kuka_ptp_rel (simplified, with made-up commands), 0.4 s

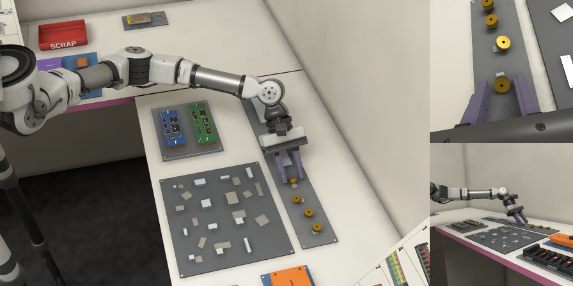R joints -42 71 87 79 73 63 67, 833 -137 18, 3 -68 -73, -100 4 -9, 34. Torso joints 662. Base. Camera 389 -861 1018, 21 65 -73, 95 -31 0

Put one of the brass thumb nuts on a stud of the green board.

PTP_REL {A1 -0.02, A2 0.07, A3 -0.04, A4 0.08, A5 -0.02, A6 0.04, A7 -0.08}
GRIP(0.0)
